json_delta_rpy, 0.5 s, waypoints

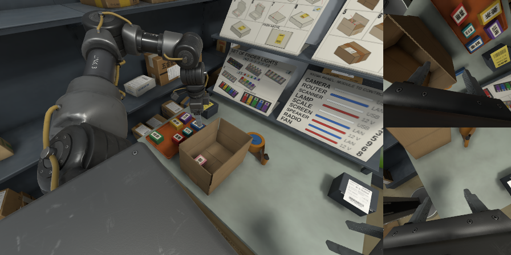R 433 -137 236, 12 52 -85, 98 -22 0, 79. L 465 415 247, 17 -6 -98, 75 66 9, 78. Base. Head 49 46. Camera 104 62 696, 46 52 -72, 75 -66 0

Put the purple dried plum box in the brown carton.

{"right": {"position": {"x": -0.4, "y": -1.0, "z": -0.4}}, "left": {"position": {"x": 56.4, "y": 114.1, "z": -53.6}, "rotation": {"roll": -7.4, "pitch": -1.1, "yaw": 35.7}, "grip": 0.68}, "base": {"forward": -0.1, "left": 0.0, "turn_left": 0.0}}
